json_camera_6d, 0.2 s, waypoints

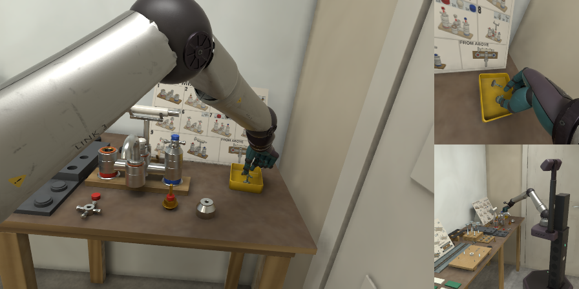R 101 75 805, -29 80 52, 63 -25 73, 8, tips 15 30 124, 15 64 126, 6 43 74, -10 40 66, -21 39 59. Base. Camera 407, 12 -92 -36
{"arm": {"position": [0.101, 0.075, 0.805], "rotation": [-0.716, -0.545, 0.436, 0.635, -0.248, 0.732], "gripper": 0.008, "thumb": [0.015, 0.030, 0.124], "index": [0.015, 0.064, 0.126], "middle": [0.006, 0.043, 0.074], "ring": [-0.010, 0.040, 0.066], "little": [-0.021, 0.039, 0.059]}, "base": [0.000, 0.000, 0.000]}

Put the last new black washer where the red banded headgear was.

{"arm": {"position": [0.088, 0.065, 0.797], "rotation": [-0.716, -0.544, 0.436, 0.634, -0.249, 0.732], "gripper": 0.014, "thumb": [0.015, 0.024, 0.124], "index": [0.015, 0.070, 0.126], "middle": [0.006, 0.043, 0.074], "ring": [-0.010, 0.040, 0.066], "little": [-0.021, 0.039, 0.060]}, "base": [0.000, 0.000, 0.000]}
